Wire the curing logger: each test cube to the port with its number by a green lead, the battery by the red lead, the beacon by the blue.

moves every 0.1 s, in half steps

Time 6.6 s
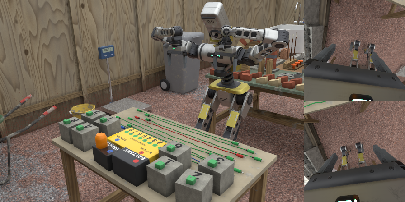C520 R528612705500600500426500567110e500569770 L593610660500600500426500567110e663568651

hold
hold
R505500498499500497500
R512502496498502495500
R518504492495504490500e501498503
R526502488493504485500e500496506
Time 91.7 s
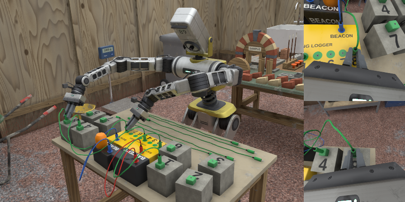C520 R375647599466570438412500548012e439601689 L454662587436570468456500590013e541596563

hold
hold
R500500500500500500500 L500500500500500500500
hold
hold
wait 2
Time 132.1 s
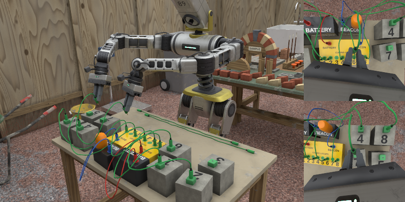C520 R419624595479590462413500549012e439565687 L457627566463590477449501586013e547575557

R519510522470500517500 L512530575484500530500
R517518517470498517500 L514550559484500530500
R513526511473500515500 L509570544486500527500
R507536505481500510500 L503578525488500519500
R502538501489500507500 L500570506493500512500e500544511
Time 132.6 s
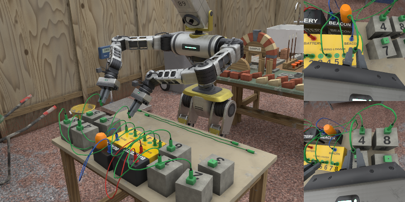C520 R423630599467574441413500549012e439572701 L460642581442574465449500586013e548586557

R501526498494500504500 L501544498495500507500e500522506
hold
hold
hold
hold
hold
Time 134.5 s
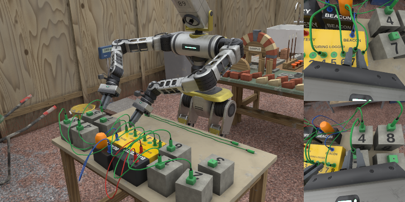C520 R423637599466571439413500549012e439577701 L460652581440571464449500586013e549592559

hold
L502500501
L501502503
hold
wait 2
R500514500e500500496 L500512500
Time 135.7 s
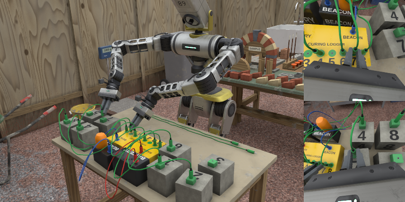C520 R423643599466571439412500548012e439578700 L460659581440571464449500586013e549596561

R501508498 L498506499
R499508497 L496508499
R498510499 L498510499
R498516499 L498516499
R499524502 L500524500503500499500
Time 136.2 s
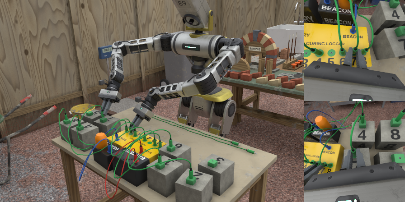C520 R423645599466571438412500548012e439580700 L460660581439571463448500586013e548597561

R499530502503500497500 L500530500503500497500
R499538502 L502538501
R499544502506500496500 L502540501e497512507
R501536503 L502538501505500493500
R501534503 L502534501
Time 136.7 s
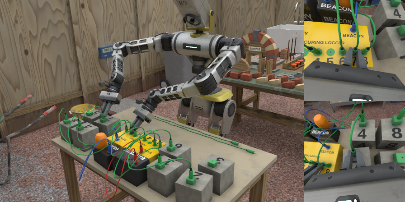C520 R423647599466570437412500548012e440581699 L460662581438569463448500585013e548599562

R499520502506500496500 L502522501505502493500
R499508502505500498500 L500508500
R500506500 L500506500502500494500
R500504500
hold
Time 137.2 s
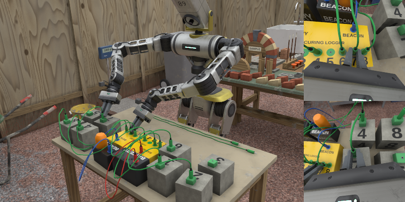C520 R423647599466571438412500548012e439581700 L460662581439571463448500586013e548598562

hold
L500500500500500500500
hold
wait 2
R499504502501500498510 L500500500500500500510
R499504502501500498507 L500500500500500500507
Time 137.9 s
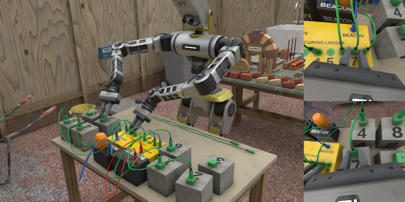C520 R423647599467572439412500548022e439581700 L460662581439571463448500586022e549598562

hold
R501500498
R504492506502500501496 L507494503501500498496
R514468526504498501500 L525474514501502496500
R524448543507494503504 L544452525499506491504
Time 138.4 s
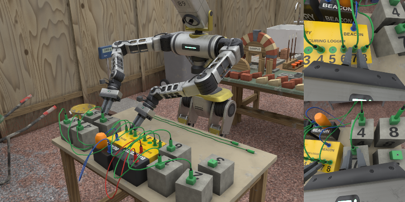C520 R425643603467573440412499547015e440579702 L464658583440572465449501586016e550597560

R531440553516488504500 L556440528498510482500
R534448551524484505500 L563444520497514475500e513446471
R538470546528482504500 L575462505495518473500e523446468
R542490542530480505500 L585476489496518471500e536454467
R543502538530480505500 L591486479497518469500e548458465
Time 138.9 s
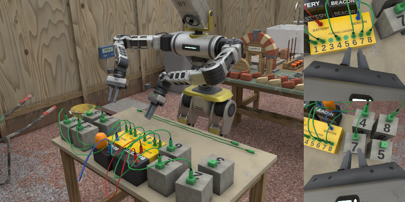C520 R435633616472584453406485530019e441571711 L484646585454583470465514592020e556584552

R543508538530482505500 L595490474497518469500
R546512537530482505500 L599494471497518469500
R547514535530480505500 L599496469495518468500
R545514534530480505500e496488477 L600498467495518468500
R544516536530482505500e496488471 L600500467497518469500e565466482
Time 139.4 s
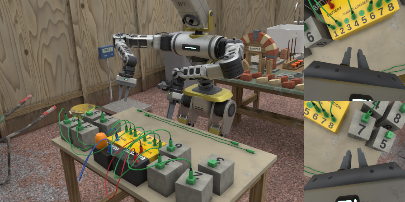C520 R447637626474593473403475507019e440568707 L511645577474593473487524596020e573576544

R543518533530482505500e494488464 L598502467497518469500
R541520533530482505500 L594504467498518467500
R539522532530482505500 L589508467498518467500
R535522531530482505500 L587510469497518469500
R534520528530482505500 L582510469496518471500
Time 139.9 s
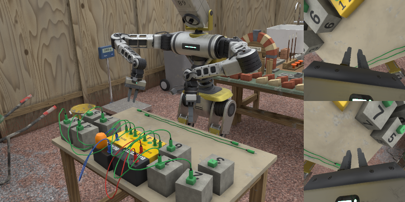C520 R458642635471596496406471482019e439566697 L536646568497596473512527596020e589570541

R534522528530482505500 L579512468496518471500
R532524527528482504500 L576514469497518469500
R531524525528482504500 L573516470495518468500
R528526523530482505500e508506434 L571518469494518470500
R526526523530480505500 L568520468496516471500
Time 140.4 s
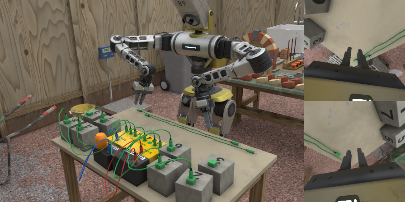C520 R467649642465592517413475458019e440568681 L556651560519593468535524590020e600570541

R526526523530480505500 L565522469497516469500e521516501
R526528523530482505500 L564524473497518469500e517518500
R528528523528482504500 L562526477496518471500e520524503
R531528527528482504500 L565526480496518471500e522528504
R533530532530482505500 L567526487496518471500
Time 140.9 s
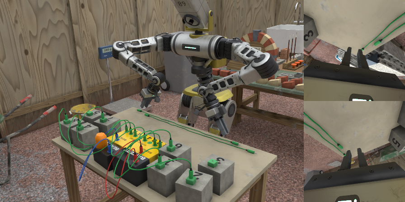C520 R474657649456583535423486437019e444575664 L574658553539583460556513582020e606575542

R536532535530482505500 L567528493496518471500
R537532538526484504500 L563528503495516473500e509534504
R539528538522486504500 L559528514497514475500e505538504
R536526539520488503500 L551526524497512480500
R531520531515490501500 L535518522499508487500
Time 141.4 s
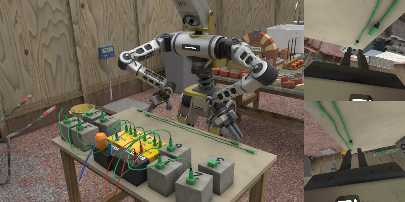C520 R484665659448572546433499425019e453587652 L590665556550572452568501573020e606583543

R515510516 L517508513500504494500
L505502504
R500500500500500500500
hold
R491506507500502500500 L508504490
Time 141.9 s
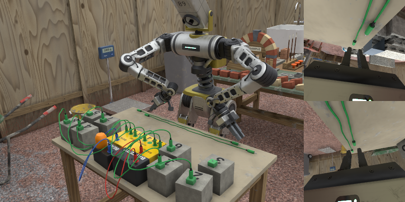C520 R486665660447571546434500425019e455590650 L591666557551571452569500572020e606585543

R471516525500506500500 L528514472e549502512
R458526538502508501500 L543526459e571508521
R461534536 L543534461500502500500e560514523
R470538527500504500500 L528536470e540516517
R484536513 L515536484e517524513
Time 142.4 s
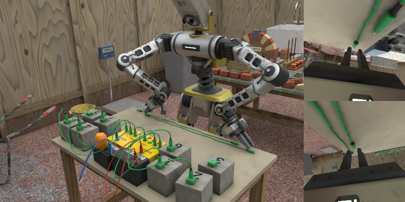C520 R476674669449570550430500428019e450591658 L601674548551571451569500572020e619587547

R494530504 L506532496e499526508
R499516497 L500524500e495516502
R499508497 L498516499e493512502
R501508498 L500508500500500500500
R500510500e501514509
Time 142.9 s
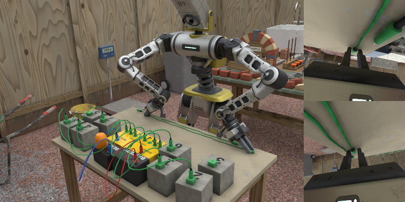C520 R476678668449570550430500428019e451594659 L601678548551571451569500572020e619591548

hold
hold
R500502500500500500480 L500502500500500500480
hold
hold
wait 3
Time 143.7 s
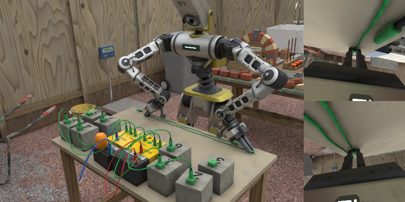C520 R476678668449570549431500428012e451595660 L601678548551570451569500572013e619591548

R495474490498502499500 L489474496501498503500
R490444477496504499500 L475446488500496504500
R479426460494506500500 L462426477500492506500
R468420449492510499500 L451420466501490509500
R458422441488514498500 L443422457501486513500
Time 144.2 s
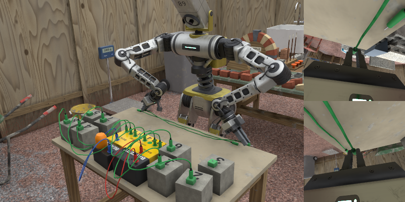C520 R471664660452573548427497432012e446582663 L593664543550574454565503576013e622584548

R452428439485516499500 L439428451501482515500
R451432439483518500500 L438432449500480517500
R449432438482520497500e491442531 L438432449502480518500
R451432439480522497500 L438430449501478520500
R452430439477524498500 L440430450500476522500
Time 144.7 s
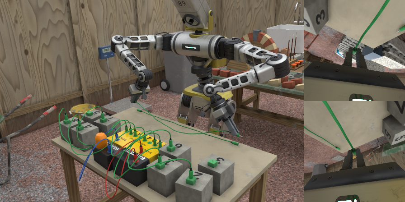C520 R458644643463582543416489447012e442566672 L576644529545582464549512587013e620577546

R454430442477524498500 L443430453502474524500
R455430444477526498500 L447430454502472524500e482474491
R458434448475526497500 L450434456502472524500e478476490
R459438450475526497500 L450438457501472526500e477480493
R458444448475526497500 L450444457501472526500e475484493
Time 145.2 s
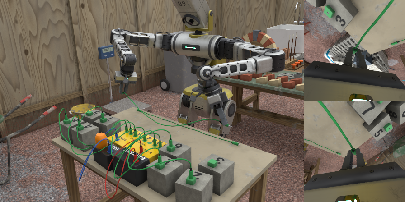C520 R446625628475592531405483473012e441558678 L561625517532592476520518596013e614571544

R457452445475526497500 L447452454502472524500e469488492
R454462442475524497500 L444464451502472524500e460488491
R448470440475524499500 L441470448500474523500
R447480437475526499500 L438476444499474525500
R446488435475526497500e506504472 L434486443501472526500
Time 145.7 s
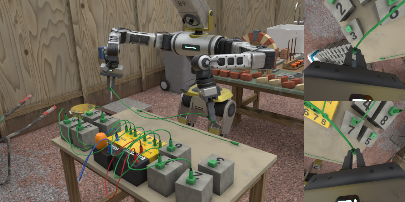C520 R433615612483598514401483501012e442556676 L545615503515597484490518598013e603568542

R441494435475526497500e507506471 L428494447502472524500
R437498440475526497500e506512472 L422500458500472523500
R437504453475524497500e503516480 L408504482500474523500
R437508468477522498500 L399508507500476523500
R445510488481520499500 L396510531499480519500
